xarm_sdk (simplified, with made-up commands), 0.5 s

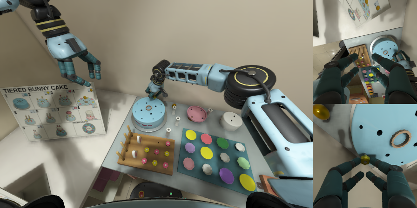R 617 15 123, 28 20 -94, -59 81 0, 17, tips 18 -16 130, 19 17 131, -19 10 129, -19 -10 129. L 443 233 362, -8 -16 -98, 89 -46 0, 29, tips 19 23 131, 19 -22 131, -19 -22 131, -19 23 131. Base. Camera 132 0 580, 66 -1 -75, -1 -100 0
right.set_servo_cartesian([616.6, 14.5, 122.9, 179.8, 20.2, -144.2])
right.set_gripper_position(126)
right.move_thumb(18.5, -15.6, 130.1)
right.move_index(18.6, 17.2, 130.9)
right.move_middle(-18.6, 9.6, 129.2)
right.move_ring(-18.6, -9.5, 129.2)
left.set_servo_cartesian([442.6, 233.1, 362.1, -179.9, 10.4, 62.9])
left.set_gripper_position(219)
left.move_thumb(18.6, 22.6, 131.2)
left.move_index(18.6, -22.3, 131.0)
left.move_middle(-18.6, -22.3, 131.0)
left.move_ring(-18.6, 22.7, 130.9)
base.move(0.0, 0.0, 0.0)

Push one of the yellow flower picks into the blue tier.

right.set_servo_cartesian([616.9, 14.7, 121.5, 179.8, 20.0, -144.7])
right.set_gripper_position(122)
right.move_thumb(18.5, -16.4, 130.3)
right.move_index(18.6, 17.5, 130.4)
right.move_middle(-18.6, 10.3, 128.5)
right.move_ring(-18.6, -10.3, 128.5)
left.set_servo_cartesian([443.0, 233.1, 362.0, -179.8, 10.4, 62.9])
left.set_gripper_position(222)
left.move_thumb(18.6, 22.8, 131.3)
left.move_index(18.6, -22.7, 131.6)
left.move_middle(-18.6, -22.7, 131.6)
left.move_ring(-18.6, 22.8, 130.8)
base.move(-0.2, -0.2, 0.0)
